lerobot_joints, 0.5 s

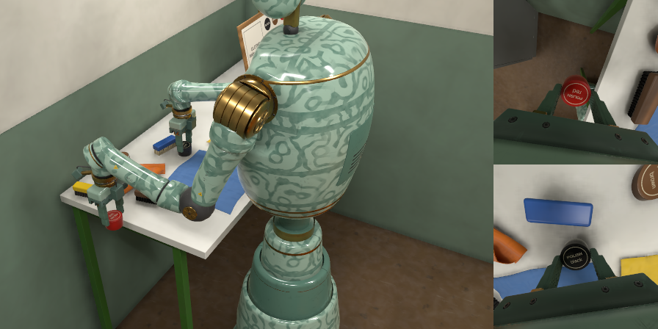R joints 41 13 -40 65 67 -109 58, 509 -173 38, 0 0 -100, 8 -100 0, 53. L joints 20 4 6 95 61 -147 54, 435 296 86, 0 0 -100, 0 -100 0, 53. Torso joints 421. Base. Camera -463 1141 1075, 39 -72 -57, -88 -48 0
{"right_j1.pos": 41.1, "right_j2.pos": 13.5, "right_j3.pos": -40.0, "right_j4.pos": 65.5, "right_j5.pos": 67.3, "right_j6.pos": -108.7, "right_j7.pos": 58.5, "right_grip.pos": 48, "left_j1.pos": 20.4, "left_j2.pos": 3.8, "left_j3.pos": 6.0, "left_j4.pos": 95.1, "left_j5.pos": 61.5, "left_j6.pos": -147.2, "left_j7.pos": 53.7, "left_grip.pos": 48, "t1.pos": 421.4, "forward.pos": 0.0, "left.pos": 0.0, "turn_left.pos": 0.0}

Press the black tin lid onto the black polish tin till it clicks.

{"right_j1.pos": 41.1, "right_j2.pos": 13.0, "right_j3.pos": -40.5, "right_j4.pos": 63.3, "right_j5.pos": 65.9, "right_j6.pos": -106.4, "right_j7.pos": 56.8, "right_grip.pos": 39, "left_j1.pos": 20.7, "left_j2.pos": 3.7, "left_j3.pos": 5.9, "left_j4.pos": 94.7, "left_j5.pos": 61.4, "left_j6.pos": -147.3, "left_j7.pos": 53.8, "left_grip.pos": 39, "t1.pos": 420.6, "forward.pos": 0.0, "left.pos": -0.1, "turn_left.pos": 0.0}
